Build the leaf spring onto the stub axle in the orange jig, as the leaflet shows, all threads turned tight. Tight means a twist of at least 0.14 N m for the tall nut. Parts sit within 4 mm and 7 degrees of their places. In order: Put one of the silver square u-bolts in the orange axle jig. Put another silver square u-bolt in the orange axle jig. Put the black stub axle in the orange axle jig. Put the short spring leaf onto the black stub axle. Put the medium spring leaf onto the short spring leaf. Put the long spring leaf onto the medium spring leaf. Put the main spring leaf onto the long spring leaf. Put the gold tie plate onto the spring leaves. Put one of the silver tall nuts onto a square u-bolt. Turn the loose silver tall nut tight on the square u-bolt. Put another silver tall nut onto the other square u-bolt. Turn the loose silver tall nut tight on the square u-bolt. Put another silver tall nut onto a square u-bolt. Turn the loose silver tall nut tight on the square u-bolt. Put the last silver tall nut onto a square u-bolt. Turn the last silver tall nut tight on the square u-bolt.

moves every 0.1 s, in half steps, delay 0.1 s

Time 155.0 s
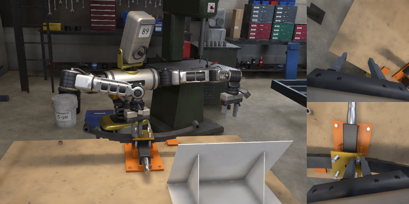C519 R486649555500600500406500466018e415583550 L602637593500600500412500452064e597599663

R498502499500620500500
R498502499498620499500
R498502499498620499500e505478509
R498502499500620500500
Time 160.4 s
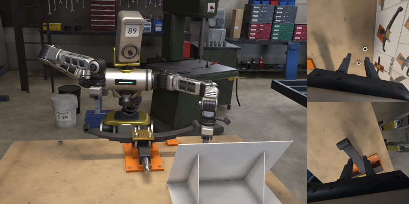C519 R441624564500600500513500599030e377565597 L562655530500600501493501400040e573605600

L498556467498438499500
L499544479497460500500
L499526489497480500500
hold
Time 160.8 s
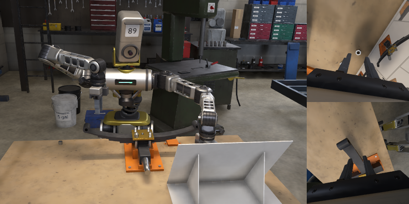C519 R441625564500600500513500599030e377565597 L561667522500600500539500408040e566610594

hold
hold
hold
hold
L503526503500500500492
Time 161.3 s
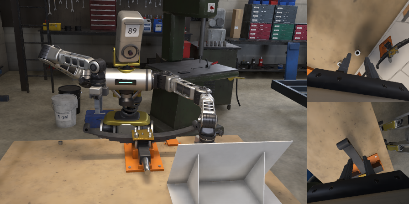C519 R441625564500600500513500599030e377565597 L561668522500600500541500409040e566610594

L503550505
L503556505501498498500
L502542501
L500524500500500500500
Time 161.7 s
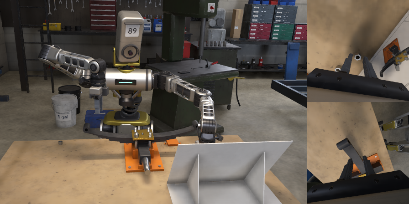C519 R441625564500600500513500599030e377565597 L562676523500600500542500409032e566614594

hold
L500500500
L500500500500500500468
hold
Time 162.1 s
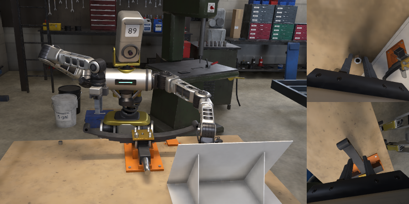C519 R441624564500600500513500599030e377565597 L562679523500600500542500409032e566615594

L500500500
hold
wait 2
L496476502500496500500e506484502
L491450508500488500500e515470510
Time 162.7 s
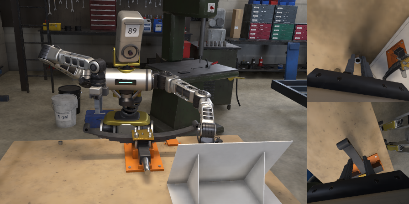C519 R441625564500600500513500599030e377565597 L562679523500600500542500409018e566615594

L472428524500468500500e527466517
L452424538502446501500e532464524
L440430547500432500500
L438440550500426500500
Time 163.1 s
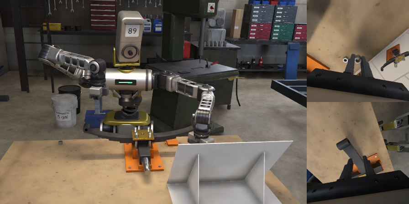C519 R441625564500600500513500599030e377565597 L555664528500600500566500425018e571609598

L435446553502424501500
L435450553502424501500
L435452553502424501500
L434452551502424501500
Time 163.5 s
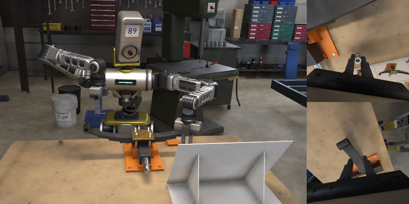C519 R441625564500600500513500599030e377565597 L541653539501600500596499471018e575604602

L434454551502424501500
L435454550500424500500
L437452551500424500500
L434452551502424501500
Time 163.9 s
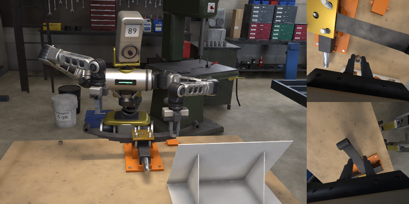C519 R441625564500600500513500599030e377565597 L527643550500600499597500526018e576600603

L434452551502424501500e485468490
L435454550502424501500e481462489
L437458551502424501500e477466486
L437466551502424501500
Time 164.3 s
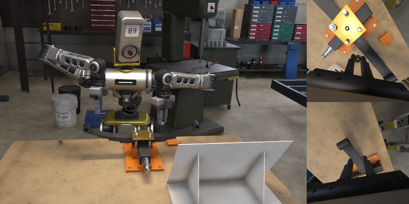C519 R441625564500600500513500599030e377565597 L514633561500600500569500573018e573594601

L438486550500426500500
L444508545500432500500
L464530530502454501500
L483540514502478501500
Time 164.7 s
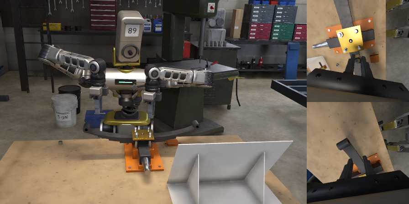C519 R441625564500600500513500599030e377565597 L501631571500600499525500597018e568589598

L495530503502492501500
L497512500
hold
hold
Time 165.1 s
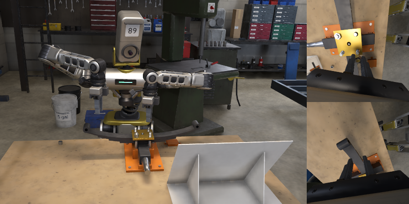C519 R441625564500600500513500599030e377565597 L500636572500600500519500598018e567591597

L500510500500490500500
L500518497498478499500
L500524497498474499500
L498526499500474500500
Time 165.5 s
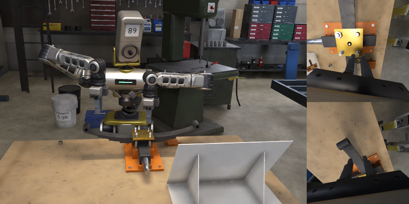C519 R441625564500600500513500599030e377565597 L500639572500600500509500600018e567591597

L500522500500480500500
L500516500500486500500
L500512500500492500500
L500512500
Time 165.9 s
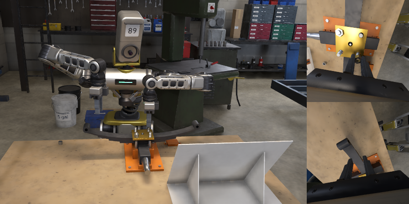C519 R441624564500600500513500599030e377565597 L500643572500600500496500600018e567593596

L500514500
L500516500
L500514500
L500512500
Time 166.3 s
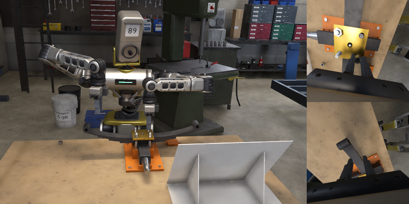C519 R441625564500600500513500599030e377565597 L500646572500600500495500600018e567594596

L500508500
L500506500
hold
L501502498
